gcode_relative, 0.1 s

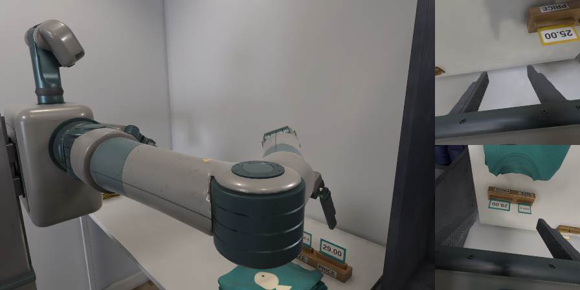R 537 -490 220, 52 0 -85, 0 100 0, 128. L 656 461 151, 70 0 -71, 0 100 0, 82. Base. Camera -114 -859 582, 64 73 -22, 75 -66 -2

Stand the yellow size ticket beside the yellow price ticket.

T2 G91 G1 X3.8 Y-19.6 Z-0.9 A0.0 B0.0 C0.1 S82.4
